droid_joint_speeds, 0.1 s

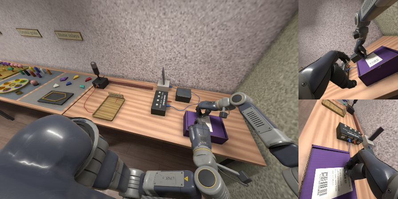R joints 20 73 -74 51 96 -66 -53, 611 -49 94, 0 1 -100, 25 97 1, 0, tips 14 42 123, 21 50 125, 5 49 124, -12 51 121, -28 90 109. L joints -68 21 2 105 -72 -94 54, 416 -40 183, 55 16 -82, -79 -23 -57, 70, tips 15 -4 124, 24 -89 126, 6 -89 126, -10 -40 66, -22 -39 59. Torso joints 562. Base. Head 30 44. Camera 103 41 627, 62 36 -70, 50 -87 0

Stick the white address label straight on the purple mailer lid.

[0.05, 0.13, 0.06, 0.15, -0.01, -0.12, 0.17, 1.00, 0.000, 0.000, 0.000, 0.000, 0.000, 0.000, 0.000, 0.000, 0.000, 0.000, 0.000, 0.000, 0.000, 0.000, 0.000, -0.01, -0.01, -0.01, 0.02, -0.01, -0.01, 0.00, 0.27, 0.000, 0.000, 0.000, 0.000, 0.000, 0.000, 0.000, 0.000, 0.000, 0.000, 0.000, 0.000, 0.000, 0.000, 0.000, 0.000, 0.000, 0.000, 0.00, 0.00, 0.00]
